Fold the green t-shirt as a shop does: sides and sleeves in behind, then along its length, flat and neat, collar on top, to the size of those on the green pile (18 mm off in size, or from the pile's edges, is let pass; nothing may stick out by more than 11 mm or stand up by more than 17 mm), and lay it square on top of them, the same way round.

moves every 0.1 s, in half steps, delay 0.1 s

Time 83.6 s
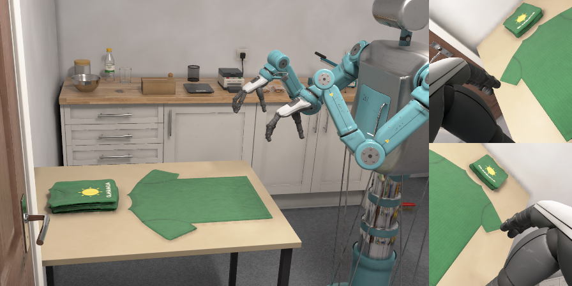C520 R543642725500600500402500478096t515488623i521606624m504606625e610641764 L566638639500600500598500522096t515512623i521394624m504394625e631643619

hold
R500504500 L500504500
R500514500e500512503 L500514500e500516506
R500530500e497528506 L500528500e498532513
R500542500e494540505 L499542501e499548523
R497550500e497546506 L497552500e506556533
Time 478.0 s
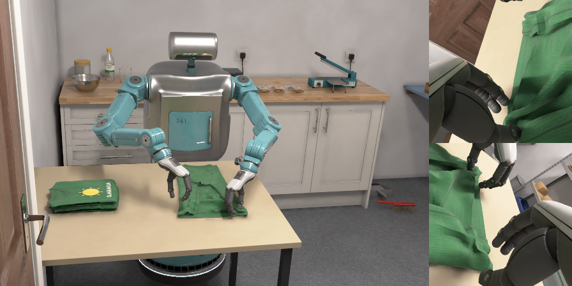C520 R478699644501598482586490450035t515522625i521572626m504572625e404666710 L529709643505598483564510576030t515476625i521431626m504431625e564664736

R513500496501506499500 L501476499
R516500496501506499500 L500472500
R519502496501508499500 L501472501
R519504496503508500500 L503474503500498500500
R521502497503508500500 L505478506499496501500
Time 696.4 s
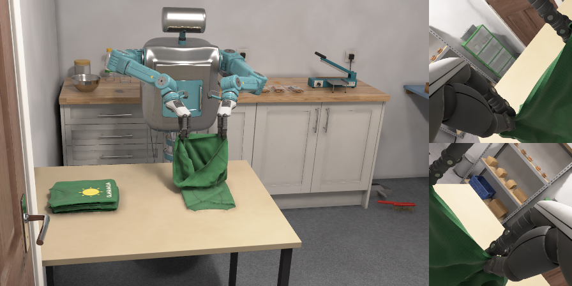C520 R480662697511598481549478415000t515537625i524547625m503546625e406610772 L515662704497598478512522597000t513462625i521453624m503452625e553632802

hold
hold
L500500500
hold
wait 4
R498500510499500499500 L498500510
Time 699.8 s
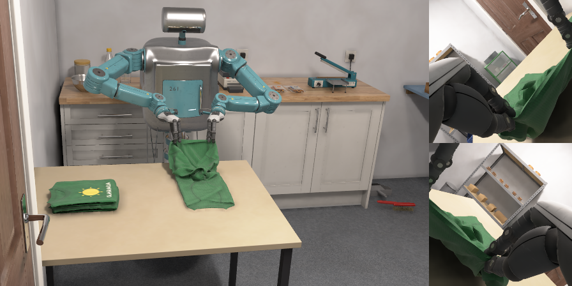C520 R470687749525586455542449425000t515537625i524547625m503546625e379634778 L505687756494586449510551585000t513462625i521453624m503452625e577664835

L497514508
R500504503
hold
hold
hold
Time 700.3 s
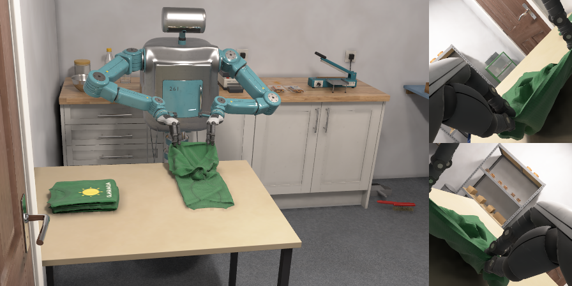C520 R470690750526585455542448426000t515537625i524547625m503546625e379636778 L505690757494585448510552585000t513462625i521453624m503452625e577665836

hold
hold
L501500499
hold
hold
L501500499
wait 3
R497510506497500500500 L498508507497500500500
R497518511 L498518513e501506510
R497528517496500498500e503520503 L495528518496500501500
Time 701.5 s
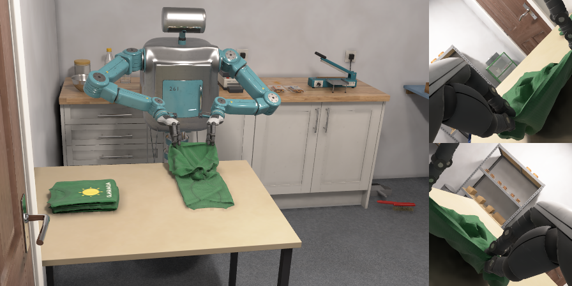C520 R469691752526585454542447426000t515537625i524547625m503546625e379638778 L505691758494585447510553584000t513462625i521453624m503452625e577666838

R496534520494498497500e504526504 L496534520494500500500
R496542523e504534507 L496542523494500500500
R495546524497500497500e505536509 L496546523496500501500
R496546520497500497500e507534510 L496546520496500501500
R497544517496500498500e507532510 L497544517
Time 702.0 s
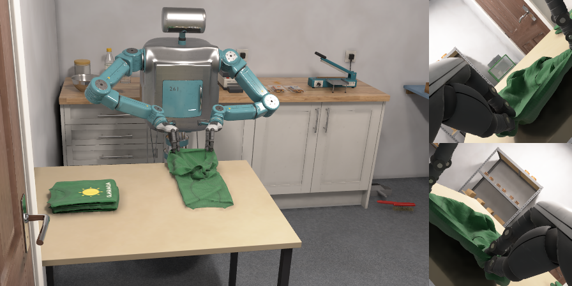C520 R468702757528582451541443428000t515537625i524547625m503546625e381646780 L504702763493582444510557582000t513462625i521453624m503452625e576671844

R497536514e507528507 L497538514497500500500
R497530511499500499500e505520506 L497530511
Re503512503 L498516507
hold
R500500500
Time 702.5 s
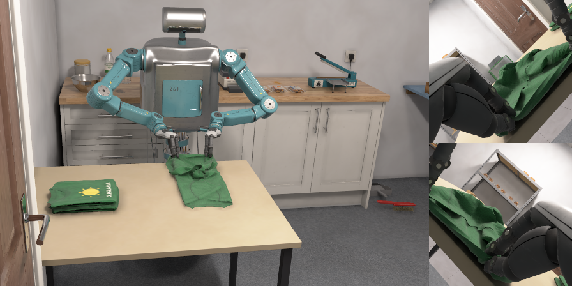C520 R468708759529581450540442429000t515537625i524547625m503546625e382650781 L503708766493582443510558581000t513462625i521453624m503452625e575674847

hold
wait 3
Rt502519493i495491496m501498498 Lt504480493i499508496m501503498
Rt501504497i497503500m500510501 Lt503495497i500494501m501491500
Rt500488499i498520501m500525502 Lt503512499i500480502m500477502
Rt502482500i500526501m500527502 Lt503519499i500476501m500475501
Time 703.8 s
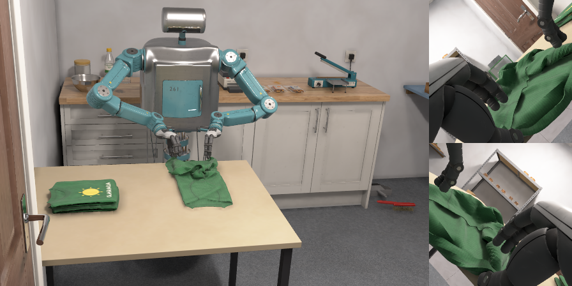C520 R468708759529581450540442429041t515519625i521574625m504574625e381650781 L504708766493582443510558581040t515481624i521425625m504426625e575674847

hold
hold
R499500501
R500500503 L500500503
R500500503
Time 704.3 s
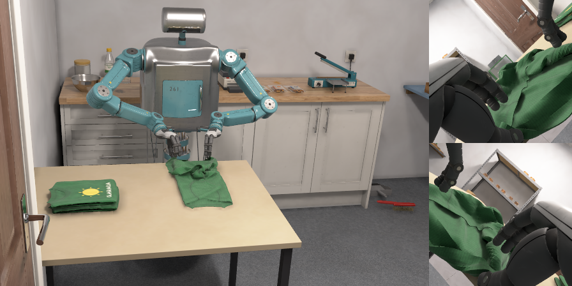C520 R468708759529581450540442429041t515519625i521575625m504574625e381650781 L504708766493582443510558581040t515481624i521425625m504426625e575674847

R500496506 L500496506
R498494510501500501500 L497492508
R497488514503500503500 L497488514503500500500
R497484517506500503500 L497484517506500500500
R497480514506500503500 L497480514507500499500
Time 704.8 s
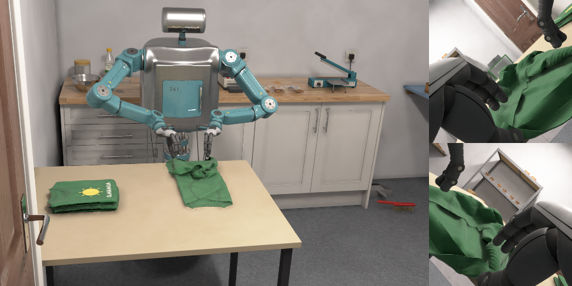C520 R467706762528583451541444428041t515519625i521575625m504574625e381649781 L503706769493583444510556582040t515481624i521425625m504426625e575673847

R497478511507500505500 L497478511509500498500
R498474507508500506500 L498474507510502499500
R500470503511498506500e496466490 L500470503513504499500
R501466499512496508500e495454488 L501466499516504499500
R500464497515492510500 L500464497519506496500
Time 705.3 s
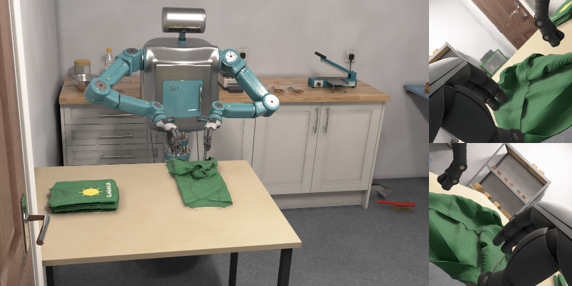C520 R467699764524588459545452424041t515519625i521575625m504574625e379642780 L503699771493588453512548587040t515481624i521425625m504426625e577669843

R500464497518490511500 L500464497520508498500
R500468497518492511500 L500468497521510497500
R502472496517492512500 L502474496520508495500
R502478490515494510500 L503478492519506496500
R502482485515494510500 L503482486519506496500e504466466
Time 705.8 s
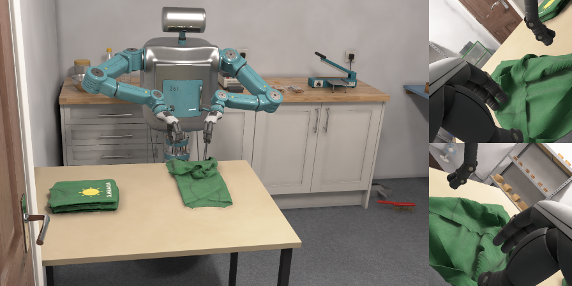C520 R467691763517595474554469422041t515519625i521575625m504574625e377630778 L503691770494595469520531593040t515481624i521425625m504426625e579661836

R504486480515494510500 L505484479519506496500
R505486476515496510500e510454493 L507488475519504496500
R504490472515496510500 L507490472519504496500
R505492476511498509500 L505492476514502498500
hold
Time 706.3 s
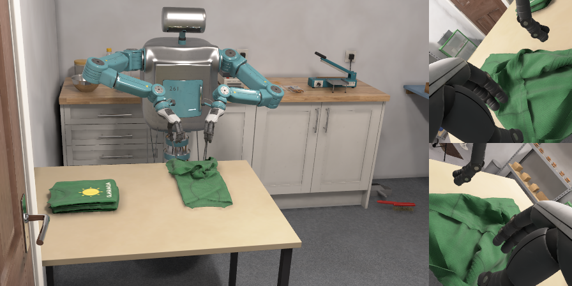C520 R467689758509599487559484421041t515519625i521575625m504574625e379620777 L504688765496599485524516596040t515481624i521425625m504426625e578654828

R500498497501500501500 L500500497501500499500
hold
hold
R497500497500494500500t500502500i500498500m500498500 L500500497500508500500t500498500i500502500m500502500
R493500493500490500500t500505499 L499500493501514499500t500497500i500501500
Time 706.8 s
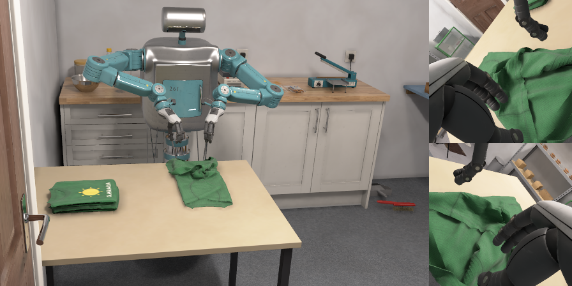C520 R467688757509599488561485422040t515519625i521574625m504574625e379619777 L504688764496599486527515595039t516480624i521426625m504426625e578653827

R490500490501488501500t500502500 L499500490501518499500t500491499i500505500m500503499
R490502490501486501500 L499500487503520497500t500498500i500501500m500501500
R491502487501484501500 L499500487502524496500t500502500
R489502488501484501500 L498500486502526496500m500499500
R489502488501482501500 L498502486503526497500
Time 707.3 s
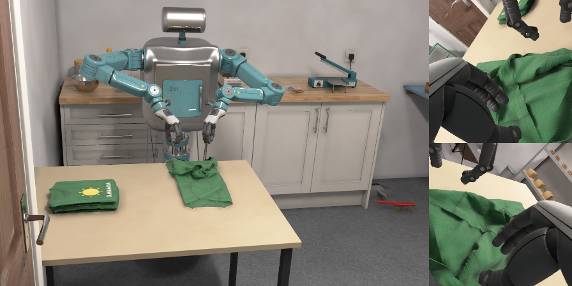C520 R465689755509599490571487430036t515521625i521573625m504572625e375617779 L504689761497599488545512589035t515478624i521428625m504428625e579650826

R488504487501480501500 L499504484503528497500
R489504485501480501500 L498506486503530497500
R488504487500478503500e496474504 L498504486502532496500
R489506488500478503500e504470502 L498504486503534494500
R489508488501476501500e504476502 L498504486504534496500
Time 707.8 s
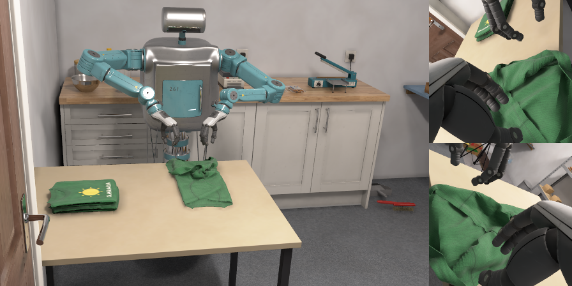C520 R462690751509599492583488445036t515521625i521573625m504572625e373612780 L503690758498600491568508573036t515479624i521428625m504428625e579646823

R489508485501476501500e508476500 L498506486504536496500
R489508488501476501500e514478498 L498508486503536494500
R492508488500478503500e523470495 L498506486502534496500
R493510495503478503500e538456494 L499506490503530497500e485494481
R495508491500480503500e538462494 L499506490503528497500e484492482
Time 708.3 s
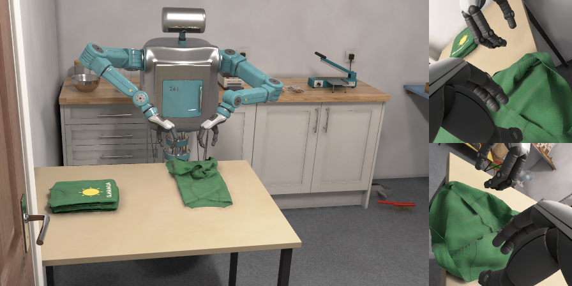C520 R459692749508600496593491463036t515521625i521573625m504572625e378604779 L503691754499600495587503550036t515479624i521428625m504428625e575643818

R496506487499482501500 L499508490502530496500
R493510490500480503500 L498510491502532496500
R490512493503476503500 L498510491503536494500
R492512494503472503500 L498512491503538494500
R495514494501472501500 L499512493503538494500
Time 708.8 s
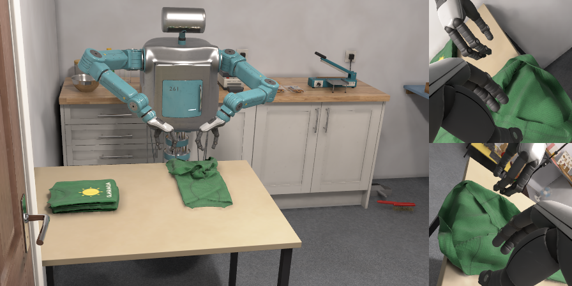C520 R458695746507600498598493482036t515521625i521573625m504572625e374616779 L503694752502600497598499522036t515479624i521428625m504428625e568643813

R495514494501472501500 L499514493503538494500
R496514496500474503500 L497512494503538494500
R500514497500474503500 L499514496503538494500
R500516497500476503500 L500514497503534494500
R500516497500480500500 L500514500502530496500
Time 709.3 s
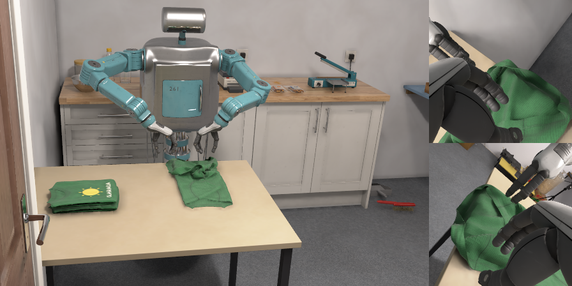C520 R457698746505600500600495505036t515521625i521573625m504572625e376625778 L502697751506600499599494489036t515479624i521428625m504428625e558644807

R499518499500486500500 L500516500500524497500
R500520500500490500500 L500520500501518499500
R501524501500494500500 L500524500501512499500
R501526501500494500500 L500526500500512500500
R500526500500494500500 L500526500500510500500
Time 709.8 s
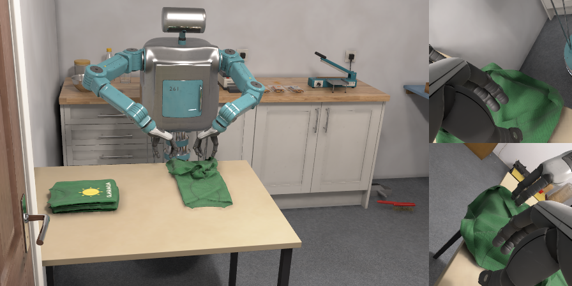C520 R457704746505600501599495514036t515521625i521573625m504572625e378631778 L503703751507600498596493473036t515479624i521428625m504428625e552645805

R501524499500496497500e507514499 L500526500500510500500
R501524501500496497500 L500524500500510500500
R501524501500496500500 L500522500500510500500
R503522500500496500500 L500520500500508500500
R503520500500496500500 L500520500499506499500
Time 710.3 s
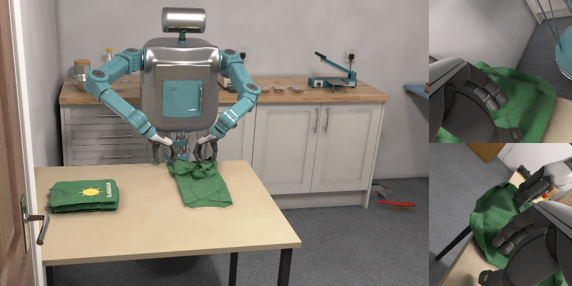C520 R457710746506600501598493518036t515521625i521573625m504572625e380635777 L503709751506600498593494465036t515479624i521428625m504428625e547647804

L500514500499504499500
R500504500 L500506500500502500500
hold
hold
hold
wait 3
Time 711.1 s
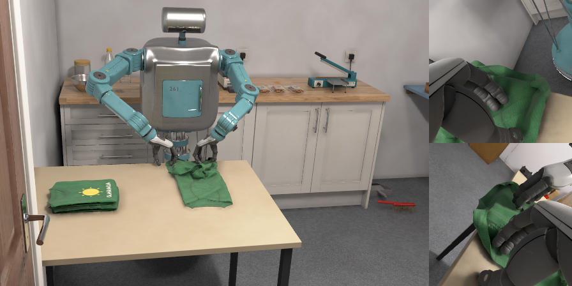C520 R458711746506600501598494519036t515522625i521573625m504572625e381636777 L502711751506600497593493463036t515479624i521428625m504428625e546648804

Rm500499500
R500504500t500505500i500495500m500495500 Lt500495500i500504500m500504500
R500504500500500497500m500495500 L500500500499500499500
Rt500505500i500495500m500495500 Li500504500m500504500
Rt500506500i500495500m500495500 L501502499t500496500i500504500m500504500
R504504502500500497500i500495500m500495500 L503502497500500497500i500504500m500504500
R504504502502500496500t500506500i500495500m500495500 L503500497t500497500i500504500m500504500
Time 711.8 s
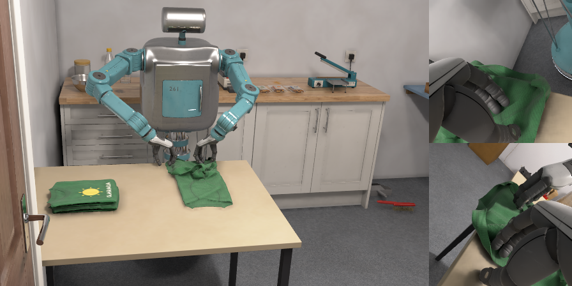C520 R458711745507600501598493519024t515526625i521566625m504565625e381636777 L503711751507600497593492463025t516473624i521433625m504433625e546648804

R504504502502500496500t500506500i500495500m500495500 Lt500497500i500504500m500505500
R504504502502500496500t500506500i500495500m500495500 L503500500499500499500t499496500i500504500
R506504503500500494500t500507500i500495500m500495500 L504500499i500504500m500505500
R504504502t500507500i500494500m500495500 L504500499500500497500t500496500i500504500m500505500
R504504502502500496500t500507500i500494500m500495500 L503500497500500497500t500496500i500504500m500505500
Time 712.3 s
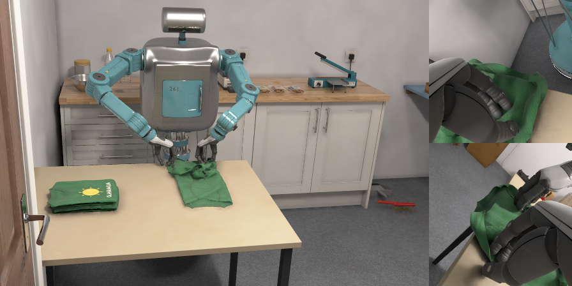C520 R459711746511599502598489519009t515534625i521558626m504557626e380637778 L504711750509600496592490463014t515469624i521440625m504440625e546648803

R504504502502500496500t500507500i500494500m500494500 L503500497t500496500i500505500m500505500
R504502502502500496500t500507499i500494499m500494499 L504500499497500497500t500496500i500505500m500505500
R506502500502500496500t500508499i500493498m500494499 L504498499t500496500i500505500m500505500
R506502500502500496500m500495500 L504498499t500496500i500505500m500505500
R504502502t500511496i499492497m500498499 L503498497500500497500t500496500i500505500m500505500
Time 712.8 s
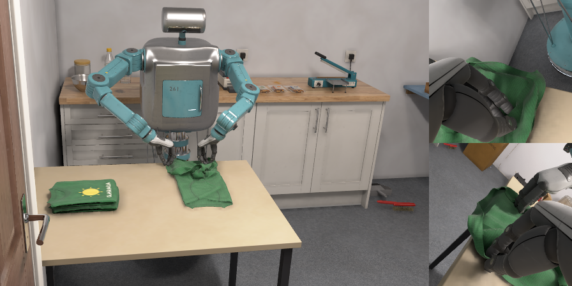C520 R460711746514599503597486519000t515539626i522553626m504549625e380639778 L505710750511599495592488463001t515463624i521446626m504448625e547647803

R501504501500500497500t502520492i498487495m500495497 Lt500495500i500506499m500505500
Rt503526489i497483493m501494496 Lt500494500
Rt503524490 Li500504499m501502499
R501498499 Lt501488496i499509497m501505498
Rt503519492 Lt502480492i498514494m501508496
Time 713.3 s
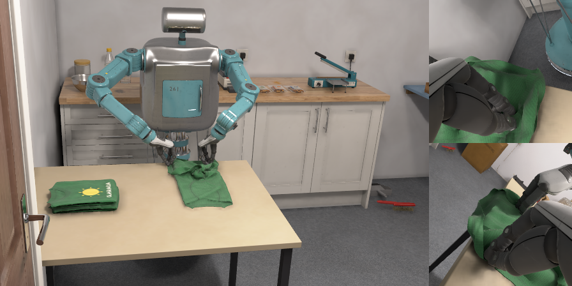C520 R460711746515599503597485519000t515547623i524548625m505549625e380640778 L505710750513599495592487463000t514462626i522450626m504451626e547647803

Lt503475489i497517492m501510494
Lm501509495
Rm500493496
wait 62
R500494503 L503492503500498500500e511490500
R500486503500500503500 L504486504501494501500
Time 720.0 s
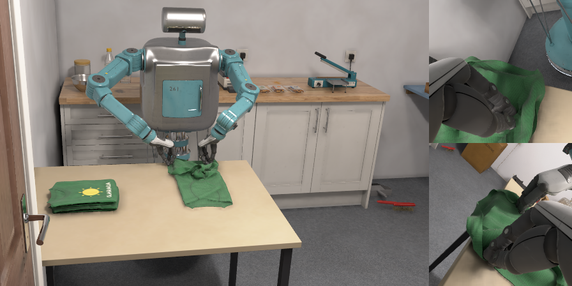C520 R460711746515599503597485519000t515547624i525548625m505548625e380639778 L505710750512599495592487463000t514461625i523452625m506451626e547646803

R498480504498500504500 L504480504500492503500
R500478506498500504500 L504478507500490503500
R500476506498500504500 L504474507500490503500
R500474506500500506500e497472497 L505474506501490504500
R500476506t500496501i497502501m499502501e499474496 L504478504503492503500
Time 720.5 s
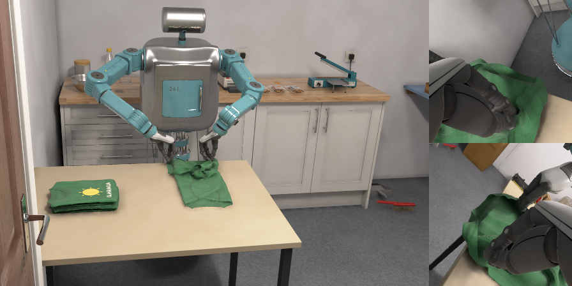C520 R460706747512599502597488519000t515547624i525548625m505548625e379634778 L506704751511599496595489470000t514461625i523452625m506451626e554644805

R500482506500500503500 L504482504501492501500
R500492503i497501500m499501500
R500496500t501506498i498495498m500499499
Rt501505498i499496498 L500500500
Rt501502499i499497499m500500499
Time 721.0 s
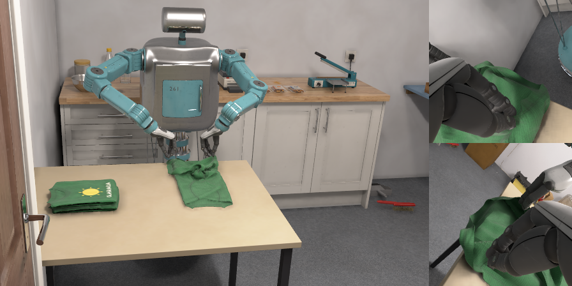C520 R460703748510599502598490519000t514544624i522552626m504550625e378631777 L506701752510599497596490474000t514461625i523452625m506451626e556644806

Rt501501499i500498499m499500500
Ri500497499
Rt501502499
hold
Rm501500500
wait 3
R499500501500502500500t500500499i500500499m500501500
R500500503500504500500t500491501i500508501m499509501
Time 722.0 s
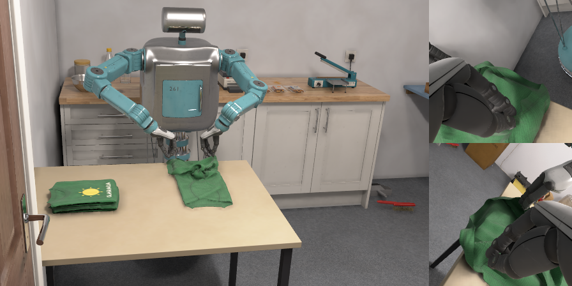C520 R460703748510599502598490519000t514544623i522551626m504550625e378631777 L506701752510599497596490474000t514461625i523452625m506451626e556644806

R501500504500506500500t500482501i501513501m500515501
R500500506501506499500t500481500i500517500m500517500
R498502504501508499500t500487500
R500502506500508497500i499507500
R501504504499508499500t501498500i499502500
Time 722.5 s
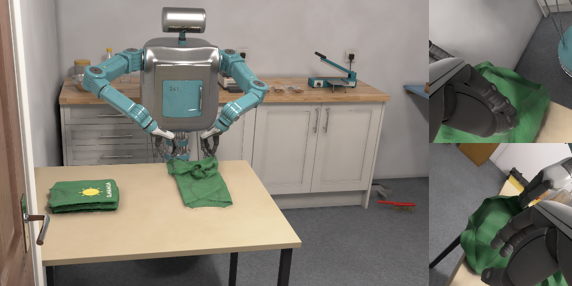C520 R460703749511599502599489513031t514524624i522570626m504569625e376631778 L506701752510599497596490474000t514461625i523452625m506451626e556644806

R500504503500508500500t501500500
R500508503500508500500
R500510500
R500514500
R500518500
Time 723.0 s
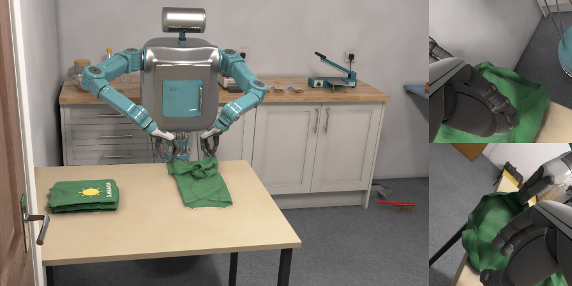C520 R460705750511599501599489508031t515524624i521570626m504569625e376631779 L506701752510599497596490474000t514461625i523452625m506451626e556644806

R500524500
R500524500
R500522500
R500518500
R500510500
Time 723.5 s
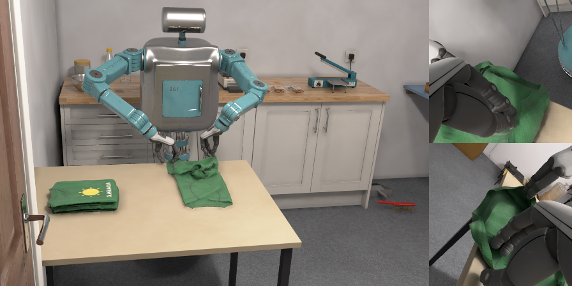C520 R460711750511599501599489508031t515524624i521570626m504569625e377635779 L506701752510599497596490474000t514461625i523452625m506451626e556644806

hold
hold
Rt500501501
hold
hold
Rt501501500
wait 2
Rt500507500i500494500m500495500
hold
Ri500494500m500495500
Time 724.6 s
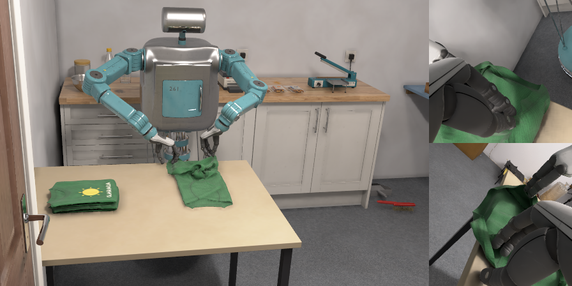C520 R460711750511599501599489508025t515527625i521567626m504567625e377635779 L506701752510599497596490474000t514461625i523452625m506451626e556644806

Rt500506500i500494500m500495500
Rt500506500i500494500m500495500
Rt500506500i500493500m500495500
Rt500506500i500493500m500495500
Rt500506500i500493500m500495500
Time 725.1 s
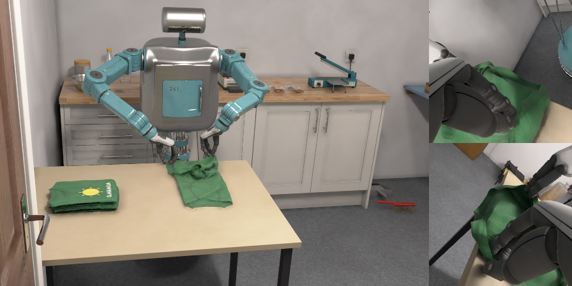C520 R460711750511599501599489508007t515536625i522557626m504559625e377635779 L506701752510599497596490474000t514461625i523452625m506451626e556644806

Rt500506499i500493499m500495500
Rt500507499i500492498m500494500
Rt500507499m500494500
Rt500503500i499496499m500494500
Rt501506498i498494498m500498499
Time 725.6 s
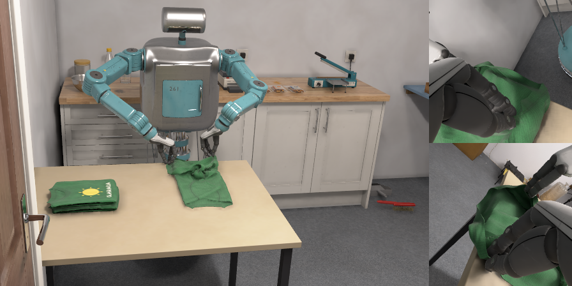C520 R460711750511599501599489508000t514540626i522551626m504552626e377635779 L506701752510599497596490474000t514461625i523452625m506451626e556644806

Rt502515495i498489496m501495497
Rt503523491i498484493m501493495
Rt503526490i498483493m501492496
hold
Rt505525490
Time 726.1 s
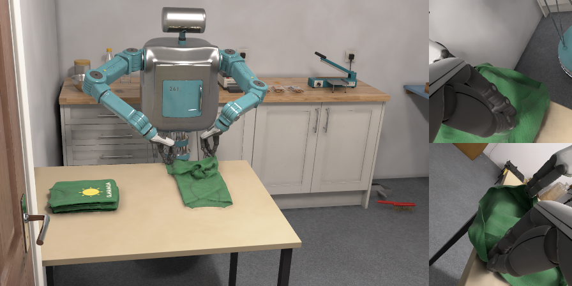C520 R460711750511599501599489508000t513541625i519548625m504551626e377635779 L506701752510599497596490474000t514461625i523452625m506451626e556644806

hold
hold
R503500500
R503500500500500497500
hold
hold
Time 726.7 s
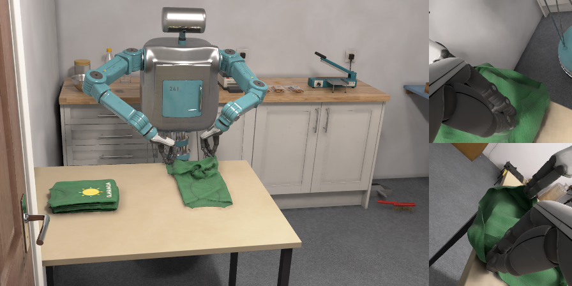C520 R460711750512599501599488508000t513541625i520547624m504551626e377636779 L506701752510599497596490474000t514461625i523452625m506451626e556644806

R503500500
hold
R503500500
R501500499501500499500
hold
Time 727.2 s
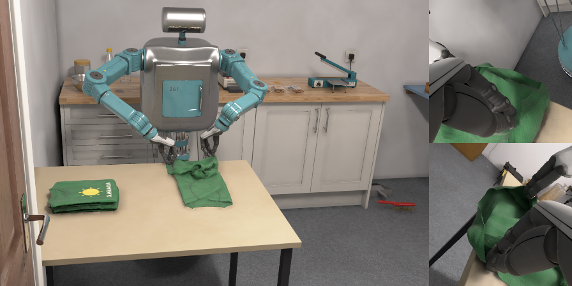C520 R461711750513599501599487508000t513541625i520547624m504551626e377636779 L506701752510599497596490474000t514461625i523452625m506451626e556644806

R501500501
hold
R500500500
hold
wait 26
R500494500497500500500 L503498503499496501500
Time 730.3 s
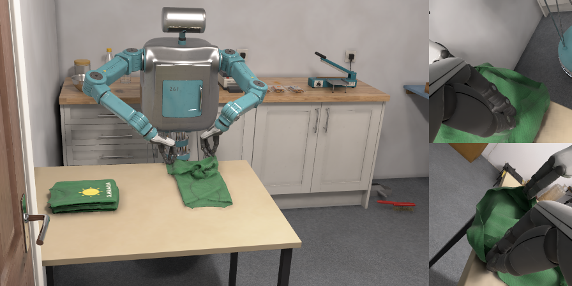C520 R461711750513599501599487508000t513541625i520547624m504551626e377636779 L506701752510599497596490474000t514461625i523452625m506451626e556644806

R499486501494502500500e496480498 L505494506496492501500
R500480503493502501500 L511492509493490504500
R500478503493500501500 L512492510493488504500
R500476503493500501500 L514492512491484505500
R499474501491502502500 L512490513490484504500
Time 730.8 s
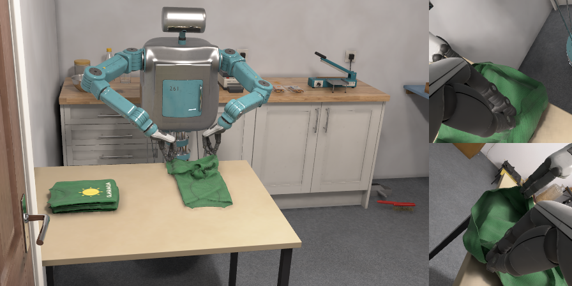C520 R461706750513599496599488508000t513541625i520547625m504551626e375631779 L509699754507599493598492484000t514461625i523452625m506452626e564644811

R497472503491502502500 L514488515490484504500
R497472503490500504500 L514488515490482504500
R496474504490500504500 L515488513490482507500
R496474504489500502500 L515488513490482507500
R493476504489502502500 L515488513490482504500
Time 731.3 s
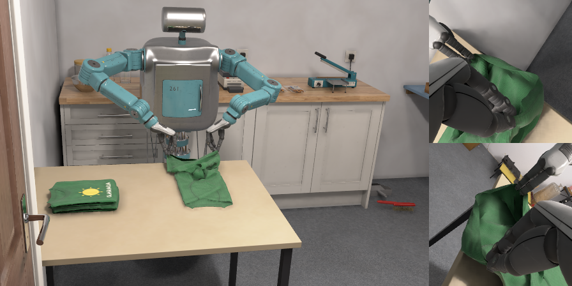C520 R460699751510599486599491508000t511543625i520547624m505549625e373622779 L512696757505599484600495501000t514461625i523452625m506452626e575645820

R491478505489502502500 L512490513490484504500
R491480505490500504500 L511492512491484505500
R493482504491500502500m500493496e491482505 L511492512493486504500
R493486504493500501500t504502499i501503500m500500499e487492507 L510492510493488504500e522492521
R493490504493500501500i501503501e491496505 L507494507494492503500
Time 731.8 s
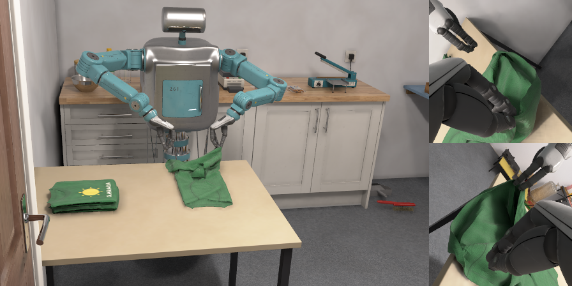C520 R458694752508597478600494508000t512543625i520548625m504550625e371616781 L515694760504597477599499514000t514461625i523452625m506452626e582644827

R496492501t504506498i501499499m500499499e497496503 L506496503496494501500
Rt503513495i500493497m500496498e499500501
Rt502507498i500497499m500498499
Rt502504499i499498500 L500500500
Rt502503499i499499500
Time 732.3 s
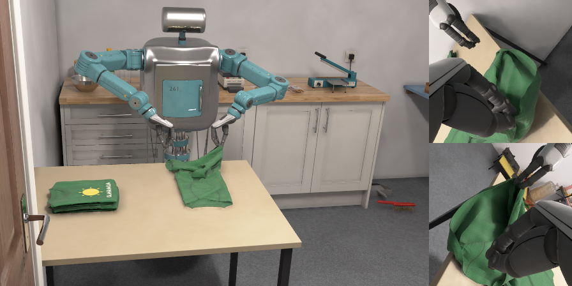C520 R457693752507597476600495508000t513543624i522550625m504551625e370615781 L516693760504597476599500517000t514461625i523452625m506452626e584643828

Rt502503499m500499500
Rt502503499i500499499
hold
hold
Rt502504499m500498499
hold
